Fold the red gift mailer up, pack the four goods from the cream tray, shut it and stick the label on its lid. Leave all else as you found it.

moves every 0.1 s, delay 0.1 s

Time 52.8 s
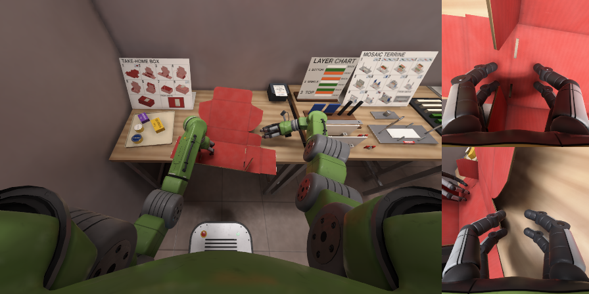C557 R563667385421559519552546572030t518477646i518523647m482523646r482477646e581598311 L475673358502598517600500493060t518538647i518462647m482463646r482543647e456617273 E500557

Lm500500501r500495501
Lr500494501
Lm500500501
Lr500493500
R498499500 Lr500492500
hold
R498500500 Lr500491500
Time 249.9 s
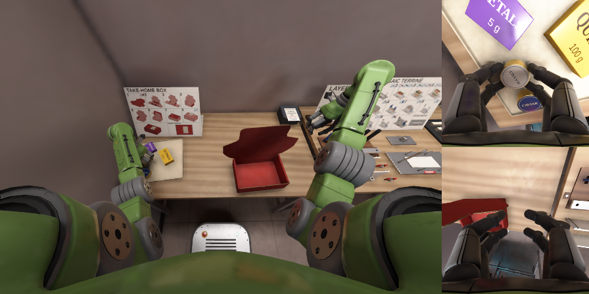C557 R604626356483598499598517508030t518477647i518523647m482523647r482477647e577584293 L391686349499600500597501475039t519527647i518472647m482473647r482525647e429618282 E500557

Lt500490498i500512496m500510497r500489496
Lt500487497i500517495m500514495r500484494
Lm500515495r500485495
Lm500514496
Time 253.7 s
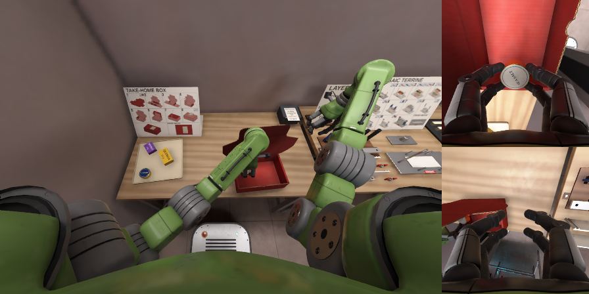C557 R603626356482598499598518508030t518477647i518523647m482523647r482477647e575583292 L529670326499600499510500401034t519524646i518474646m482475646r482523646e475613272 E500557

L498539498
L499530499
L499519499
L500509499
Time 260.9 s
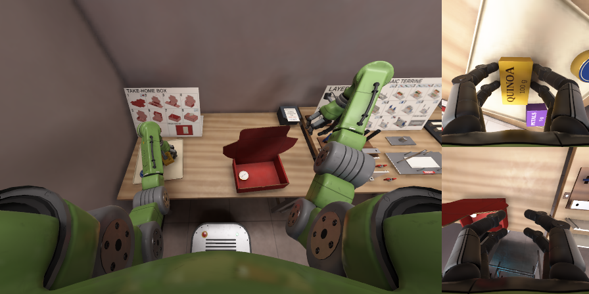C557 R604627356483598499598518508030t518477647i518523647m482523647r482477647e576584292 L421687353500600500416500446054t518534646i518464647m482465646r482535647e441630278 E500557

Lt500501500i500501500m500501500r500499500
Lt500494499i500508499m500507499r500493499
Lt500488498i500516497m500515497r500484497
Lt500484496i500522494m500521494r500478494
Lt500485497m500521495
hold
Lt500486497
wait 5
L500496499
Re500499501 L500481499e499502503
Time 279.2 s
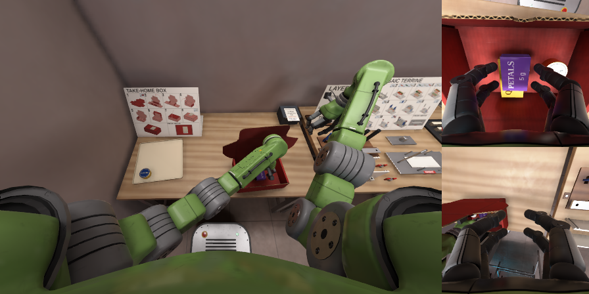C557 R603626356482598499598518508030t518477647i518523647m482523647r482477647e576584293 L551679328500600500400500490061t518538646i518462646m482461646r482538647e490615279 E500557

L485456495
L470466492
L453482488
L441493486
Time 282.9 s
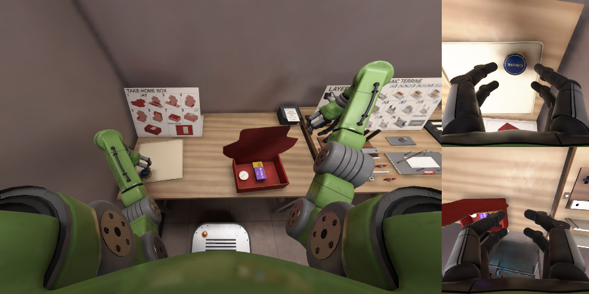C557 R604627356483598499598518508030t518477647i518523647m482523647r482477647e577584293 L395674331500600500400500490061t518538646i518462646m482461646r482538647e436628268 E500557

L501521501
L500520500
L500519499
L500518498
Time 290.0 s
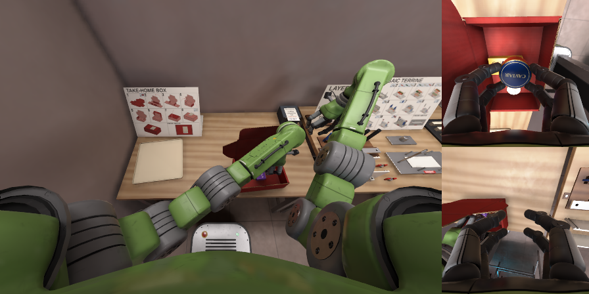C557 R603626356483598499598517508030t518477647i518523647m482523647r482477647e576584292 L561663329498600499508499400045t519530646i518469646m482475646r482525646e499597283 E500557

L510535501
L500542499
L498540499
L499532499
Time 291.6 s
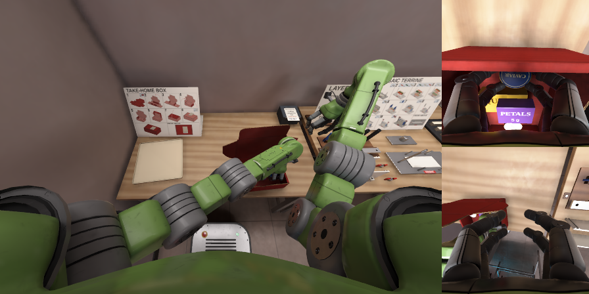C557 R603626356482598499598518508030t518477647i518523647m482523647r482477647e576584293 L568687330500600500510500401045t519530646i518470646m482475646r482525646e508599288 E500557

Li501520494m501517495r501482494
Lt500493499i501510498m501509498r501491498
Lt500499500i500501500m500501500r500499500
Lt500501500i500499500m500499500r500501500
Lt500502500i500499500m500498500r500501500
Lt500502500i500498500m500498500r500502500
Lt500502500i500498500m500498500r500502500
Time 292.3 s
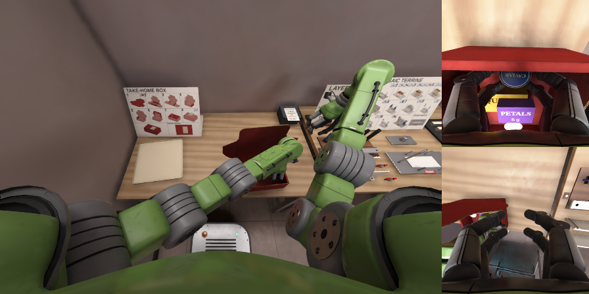C557 R603626356482598499598518508030t518477647i518523647m482523647r482477647e576584292 L568687330500600500510500401049t519532646i518467646m482473646r482527647e508599288 E500557

Lt500507500i500493500m500490500r500512500
Lt500506500r500511500
Lt500503500i500496500r500508500
Li500500501m500496500r500503500
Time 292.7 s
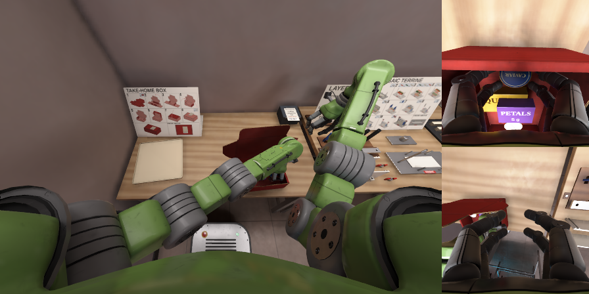C557 R603626356482598499598518508030t518477647i518523647m482523647r482477647e576584293 L568687330500600500510500401060t519538647i518462646m482466646r482535647e508599288 E500557

Li500501500
hold
L498487499
L498465498e493499495
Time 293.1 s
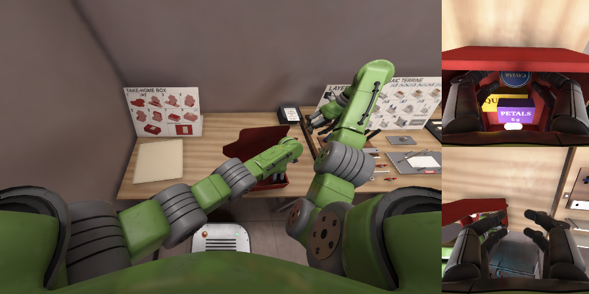C557 R603626356482598499598518508030t518477647i518523647m482523647r482477647e576584292 L568686330500600500510500401060t519538647i518462646m482463646r482537647e508599288 E500557

L498449498
L498445498
L485457495500503501500
L464474490500508501500
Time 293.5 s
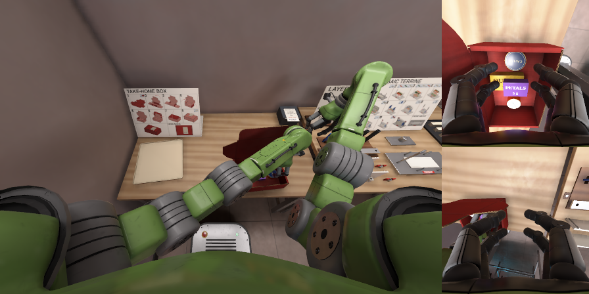C557 R603627356482598499598518508030t518477647i518523647m482523647r482477647e576585293 L568667330501600501510501400060t519538647i518462646m482463646r482537647e505598285 E500557

L447487486499512501500
L439492484499514501500
L436495483499514501500
L436496483499514501500
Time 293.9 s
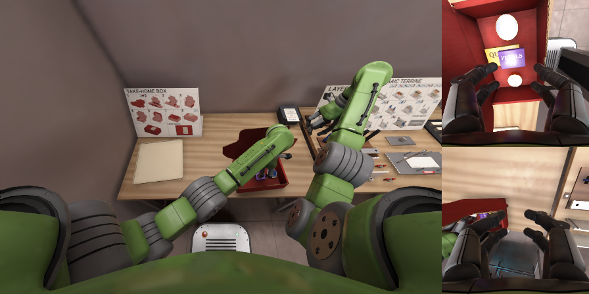C557 R603627356482598498598518508030t518477647i518523647m482523647r482477647e576585293 L545661324501600501492501400060t519538647i518462646m482463646r482537647e487605276 E500557

L437496484499515502500
L437496486499518502500e461510476
L436496489499523502500e463510476
Re500500501 L435495492499529502500e468511477
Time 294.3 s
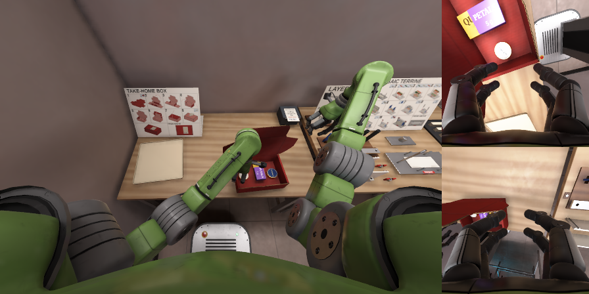C557 R604627356482598499598518508030t518477647i518523647m482523647r482477647e576584293 L518658318502600501467502406060t519538647i518462646m482463646r482537647e467610264 E500557

L435493495499534502500
L435493497499537502500
L445494498499533502500
L469497498499518502500
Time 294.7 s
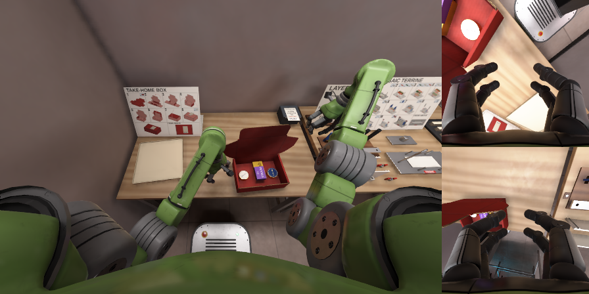C557 R604626356482598499598518508030t518477647i518523647m482523647r482477647e577583293 L491654317501600501425501434060t519538647i518462646m482463646r482537647e454613253 E500557

hold
L499500499500501501500
hold
L499500499
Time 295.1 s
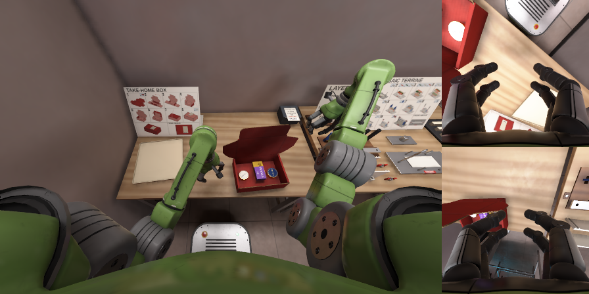C557 R604626356482598499598518508030t518477647i518523647m482523647r482477647e576583293 L486654317500600500419500442060t519538647i518462646m482463646r482537647e452614251 E500557

B499499500
B495494502
B488485504
B481476505
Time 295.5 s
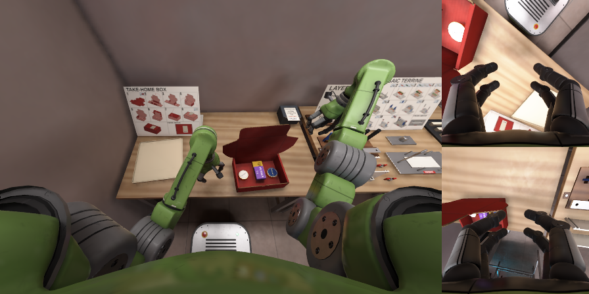C557 R604626356483599498598517508030t518477647i518523647m482523647r482477647e577583292 L487654316500600500419500442060t519538647i518462646m482463646r482537647e453614251 E500557

B475468507
B470461509
B466456510
B463452511
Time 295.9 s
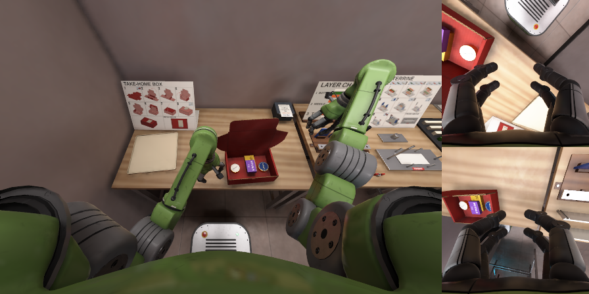C557 R604626356483598499598517508030t518477647i518523647m482523647r482477647e575583294 L487654316500600500419500442060t519538647i518462646m482463646r482537647e450614253 E500557

B460449512
B459448512
B460448512
B462450511
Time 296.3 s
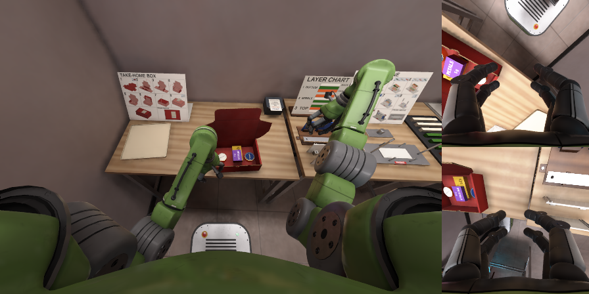C557 R604626356483598499598518508030t518477647i518523647m482523647r482477647e574583295 L487654317500600500419500442060t519538647i518462646m482463646r482537647e450614253 E500557

B465454510
B469460509
B473466508
B479473506
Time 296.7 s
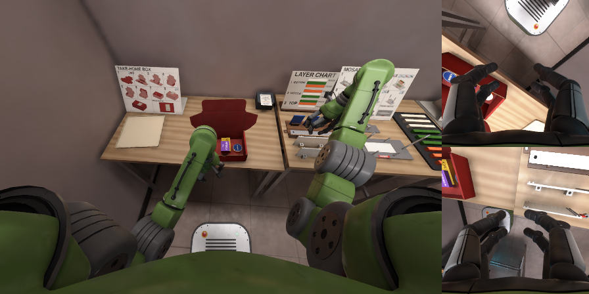C557 R603626357482598499598518508030t518477647i518523647m482523647r482477647e573583295 L486654317500600500419500442060t519538647i518462646m482463646r482537647e449614254 E500557

B486481504
B492490503
hold
hold
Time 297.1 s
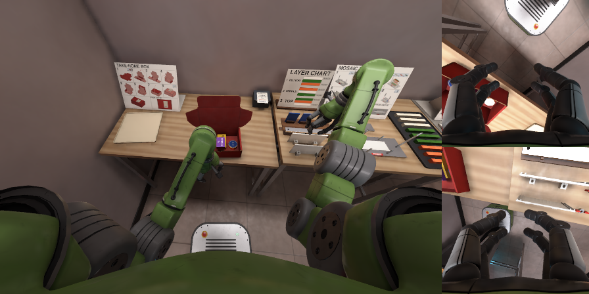C557 R603626357482598499598518508030t518477647i518523647m482523647r482477647e575583294 L485654317500600500419500442060t519538647i518462646m482463646r482537647e451614252 E500557

hold
hold
hold
hold
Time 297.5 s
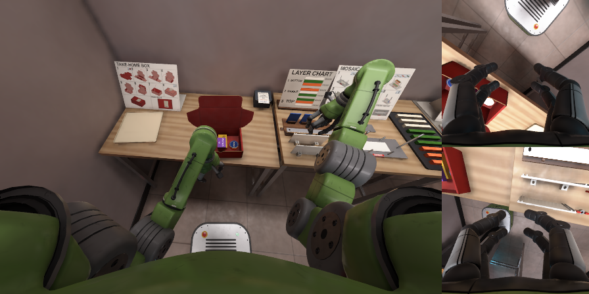C557 R604626356483598499598517508030t518477647i518523647m482523647r482477647e577583292 L487654317500600500419500442060t519538647i518462646m482463646r482537647e453614251 E500557

hold
hold
hold
R490499504503484500500 L490492520501516498500t500497500i500503500m500503500r500497500
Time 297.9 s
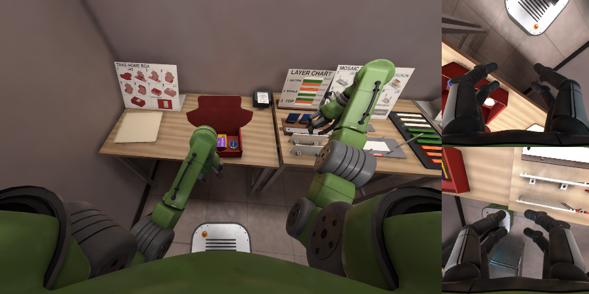C557 R604626357482598499598518508030t518477647i518523647m482523647r482477647e576583293 L486654317500600500419500442060t519538647i518462646m482463646r482537647e452614251 E500557

R483499508506467501500 L482485540502532496500t500492500i500508500m500508500r500492500
R481500510507461501500 L479482548502537496500t500488500i500512500m500512500r500488500
R481499511508461501500e493501505 L479482548502538496500t500488500i500512500m500512500r500488500
R480499510508462502500e493499505 L478482547503538496500t500496499i500506499m500506499r500494499e501488542
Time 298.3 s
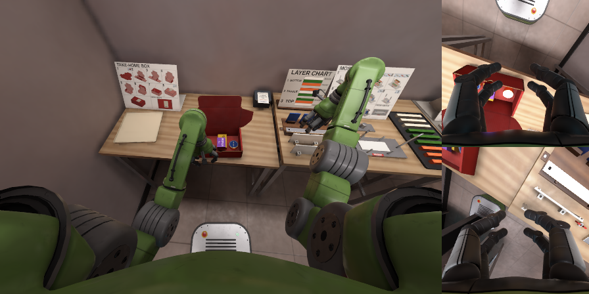C557 R597626360482598499583516553030t518477647i518523647m482523647r482477647e574585295 L480648334506600501402506483042t519529647i518470646m482471647r482529647e455613262 E500557

R480499509507461502500e494499506 L478481547504538496500t500486496i500521494m500521494r500479494e498482540
R480499509508461501500e494500507 L479481546505538495500t500498500i500503500m500502500r500498500e496480541
R480499509508462501500e493501507 L479482547506538495500t500491498i500511497m500512497r500488497
R481500509508462501500e494500508 L478482547507537496500t500505502i500493503m500493503r500507503
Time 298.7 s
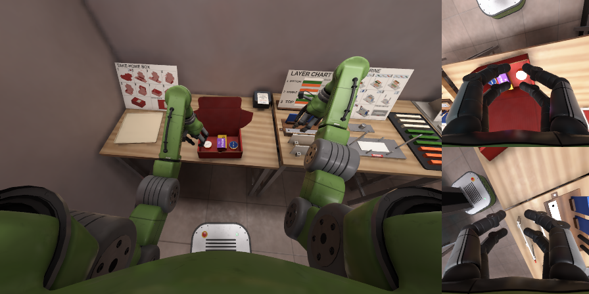C557 R589627365481598499539508592030t518477647i518523647m482523647r482477647e571586297 L471641354514599499409513540020t519519645i518483644m482483644r482517645e454607280 E500557

R481499510508461501500 L479481547508537496500
R481498510508461501500 L479481547509537496500
R480498509508461502500 L479481547509537496500
R480499509508461502500 L480482546510537495500
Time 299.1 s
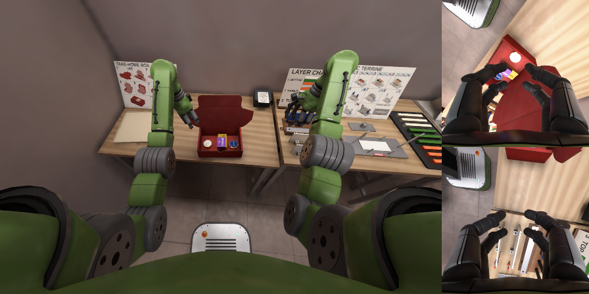C557 R581625370480598499481497598030t518477647i518523647m482523647r482477647e569585299 L462632376520598500446511583029t519523646i518478646m482478646r482522647e450599301 E500557

R481499509508462501500 L482484545510534496500m500499500r500501500
R481500509508462501500 L491495538507523497500
R481499509509462502500 L502505529504511499500
R481499509509462502500 L505506515503504500500
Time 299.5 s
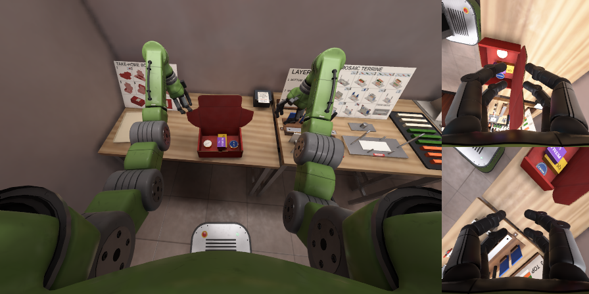C557 R573625374478598499430485570030t518477647i518523647m482523647r482477647e566587303 L457628394526597499485505599030t519523646i518477647m482477647r482523647e446591319 E500557

R482499509509461501500
R481499508509461501500
R481498508509462501500
R480499509509462502500
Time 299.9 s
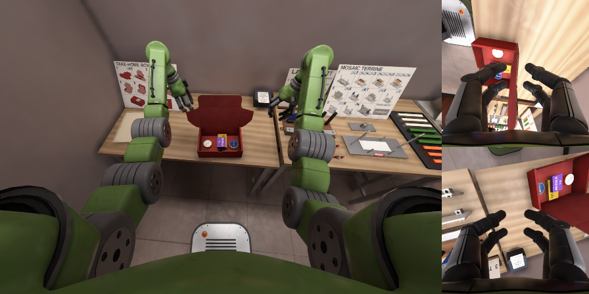C557 R564625379477597498404478517030t518477647i518523647m482523647r482477647e563588307 L458629397525597500487503599030t519523646i518477647m482477647r482523647e446590322 E500557

R481499510510462502500
R481500510510462501500
R481499509510462501500
R481499509510462502500 L500499498
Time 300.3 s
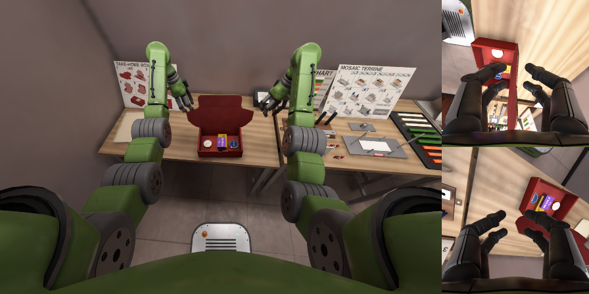C557 R556625384476597498412477458030t518477647i518523647m482523647r482477647e560589312 L458629397526597501487503599030t519523646i518477647m482477647r482523647e446590322 E500557

R481499509510461502500
R481498508510462501500
R481498508511462501500
R481499509510462502500
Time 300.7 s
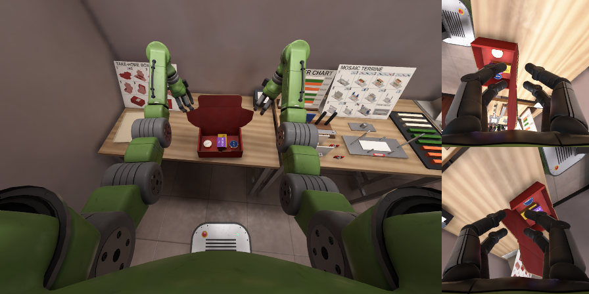C557 R548625389475597497451485414030t518477647i518523647m482523647r482477647e556590317 L458629397526597501487503599030t519523646i518477647m482477647r482523647e446590322 E500557

R481501511509464502500
R483506516508473501500
R485511518505484501500e495500509 Le500478496
R491507511503493500500
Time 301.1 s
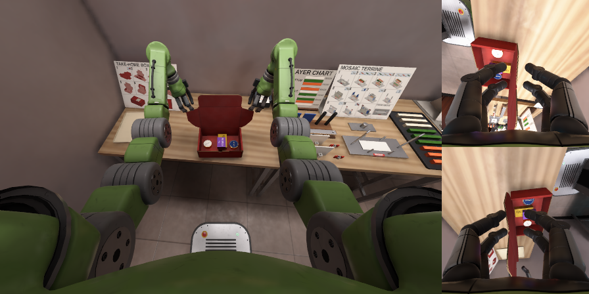C557 R540628396474597497496495400030t518477647i518523647m482523647r482477647e553590323 L458629397526597501487503599030t519523646i518477647m482477647r482523647e446590322 E500557

R497501502
hold
hold
hold
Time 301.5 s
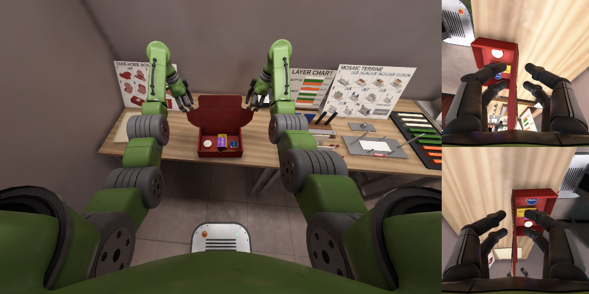C557 R538629398475597497500497400030t518477647i518523647m482523647r482477647e552589325 L458629397526597501487503599030t519523646i518477647m482477647r482523647e446585320 E500557

hold
R500499497 L501500498
R501499496 L502500498
R501498495
hold
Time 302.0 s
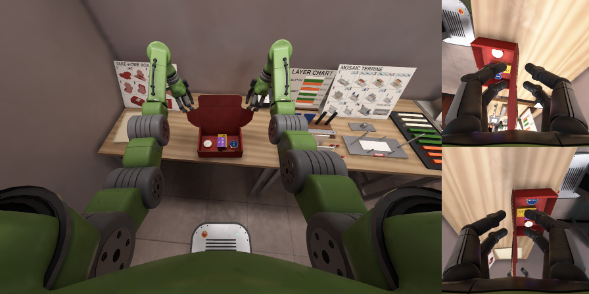C557 R538629398474597497500497400030t518477647i518523647m482523647r482477647e552590324 L459629397526597501487503599030t519523646i518477647m482477647r482523647e446585320 E500557

hold
hold
R497507497t500506499i500495500m500495500r500505500 L502507498t500496500i500505500m500505500r500494500
R495514497500499500500 L504514498500501500500
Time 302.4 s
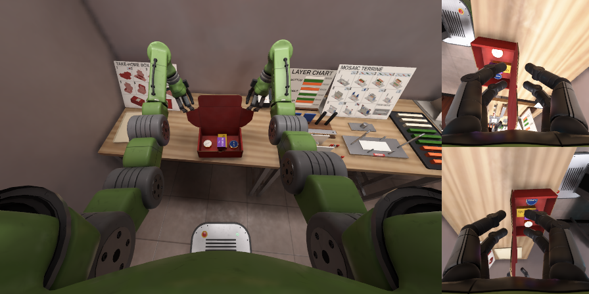C557 R538629398474597498500497400030t518477647i518523647m482523647r482477647e552590324 L459630397526597501487503599030t519523646i518478647m482477647r482523647e446585320 E500557

R494517497t500506500i500495500m500495500r500505500 L504518497t500496500i500505500m500505500
R495517497t500505500i500495500m500495500r500505500 L504517498500501500500t500496500i500505500m500505500r500494500
R495518496t500504500i500495500m500495500r500505500 L504517498501502500500t500496500i500505500m500505500r500494500
R495516496t500505500i500495500m500495500r500505500 L505516498t500496500i500505500m500505500r500494500
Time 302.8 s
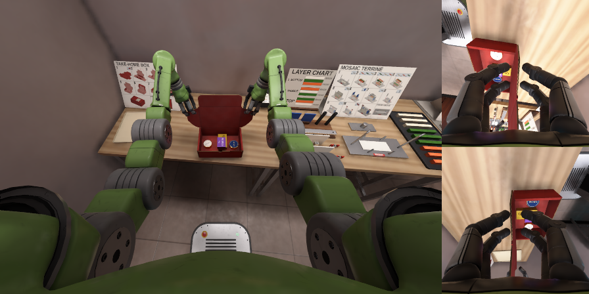C557 R536637397474597497501497400017t518484647i518517647m482517647r482483647e551593323 L461638397526597500489503599018t519518646i518483647m482483647r482516647e447589320 E500557

R497509497t500505500i500495500m500495500r500505500 L503510497t500496500i500505500m500505500r500494500
Rt500505500i500495500m500495500r500505500 L501502497500500500500t500496500i500505500m500505500r500494500
Rt500501500i500495500m500495500r500505500 Lt500496500i500505500m500505500r500494500
R500498496500502500500t500499500i500495500m500495500r500505500 L500499497500498500500t500496500i500505500m500505500r500494499
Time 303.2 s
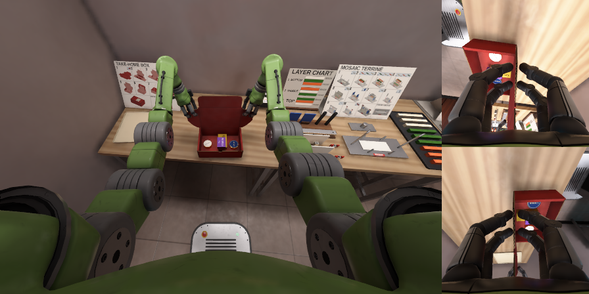C557 R535641397475597497501497400006t518490647i518511647m482511647r482489647e550595322 L462641397526597500490503599008t519513646i518489647m482489647r482509647e448592319 E500557

R499499493500512500500i500495500m500495500r500506500 L501499494500488500500t500496500i500505500m500505500
R499499489501524500500t500501500i500497500m500497500r500502500 L502499491501478501500t500496500i500501500m500501500r500499499
R498499487501529500500t500507498i500493497m500493497r500508496 L503499489501473501500t499500500i500501499m500502499r500498499
R497499487500530500500t500513495i500487493m500486493r500515492 L504499488500472500500t500495497i500508496m500510495r500491496
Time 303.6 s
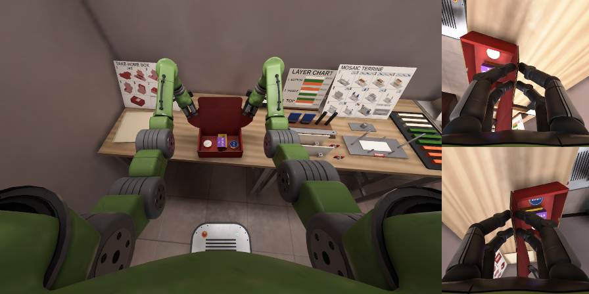C557 R535641394475597506471498404002t518488647i518506646m482508647r482492647e550605317 L462641394524597508462502593001t519510647i518493647m482490648r482507647e449598313 E500557

R495499488500531500500t500516492i500483490m500480489r500519489 L505499490500472500500t500490495i500515493m500518492r500484493
R494499489500531499500i500485492m500480489r500517491 L506499491500472500500t500485493i500519491m500523489r500480490
R493499491500530500500t500514493i500486492 L507499492500472500500i500516492m500522489
R492499492500530500500 L507499493500472500500t500485493i500515492
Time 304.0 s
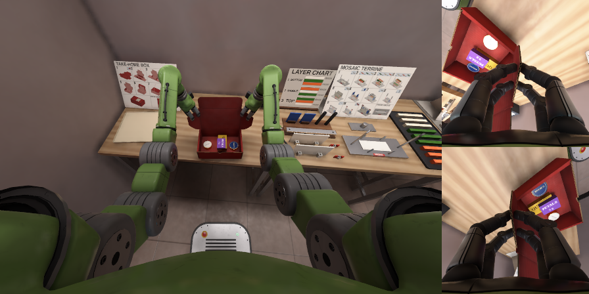C557 R533641391481597515436499423000t518490646i518504645m482507646r482494646e547612312 L464641391519597516431501573000t519510647i518497645m482492647r482505646e450603308 E500557

R491498492500531500500 L508499493501472500500
R490498492501531500500 L509499494501471500500
R489499494501530500500 L510499495500471500500
R489499496500530501500 L510500496500472500500
